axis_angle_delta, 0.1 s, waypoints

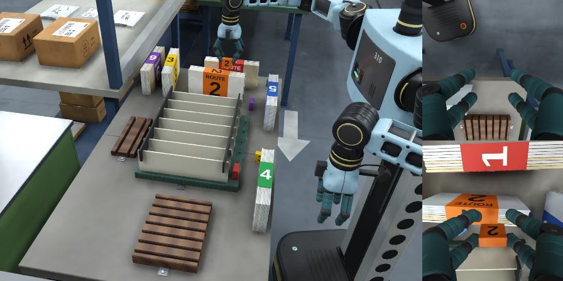R 432 -446 146, 0 0 -100, -96 27 0, 32, tips 19 -24 131, 19 24 131, -19 25 131, -19 -25 131. L 309 342 182, 0 0 -100, 25 97 0, 43, tips 19 30 131, 19 -30 131, -19 -29 131, -19 30 132. Base. Camera 625 881 811, -8 -78 -62, -100 8 2

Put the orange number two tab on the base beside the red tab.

right position: -0.1 9.5 0.0; rotation: -0.01 0.00 -1.00 18.9; gripper: 3.3; thumb: 0.0 -0.1 0.0; index: 0.0 0.1 0.1; middle: 0.0 -1.1 -0.3; ring: 0.0 1.2 -0.4
left position: 0.0 0.0 0.0; rotation: 0.13 0.15 -0.98 0.7; gripper: 4.3; thumb: 0.0 0.0 0.0; index: 0.0 -0.1 0.0; middle: 0.0 0.0 0.0; ring: 0.0 0.0 0.0
base: 0.0 0.0 0.0
